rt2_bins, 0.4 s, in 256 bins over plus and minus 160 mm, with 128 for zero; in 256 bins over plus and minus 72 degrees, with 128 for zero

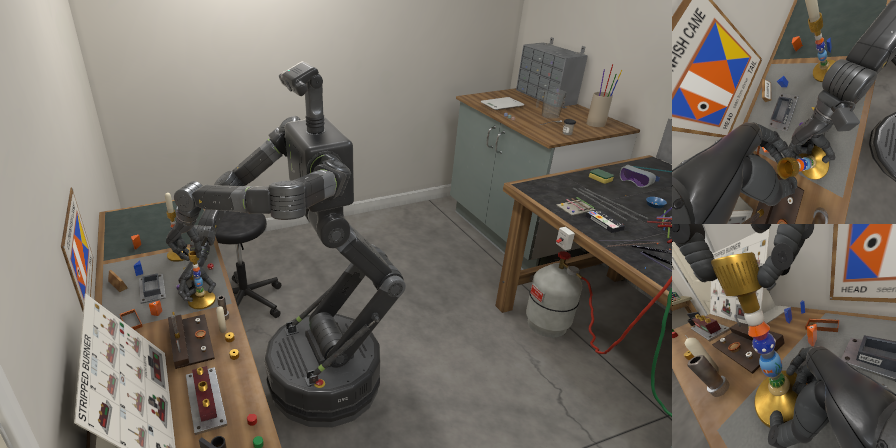R 486 240 865, -24 68 -69, 94 34 1, 36, tips 15 11 112, 15 82 113, 6 43 74, -10 40 66, -22 39 60. L 487 242 1034, -24 19 -95, -75 59 31, 25, tips 14 -27 124, 23 -67 125, 6 -66 125, -10 -41 57, -22 -41 51. Base. Camera 522 1670 1943, -29 -81 -51, -94 34 -1

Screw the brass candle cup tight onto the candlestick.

0 128 128 128 128 128 128 167 128 128 128 128 128 128 128 128 128 128 128 128 128 128 128 127 128 128 128 128 39 229 128 128 128 128 128 128 128 128 128 127 128 128 128 128 128 128 128 128
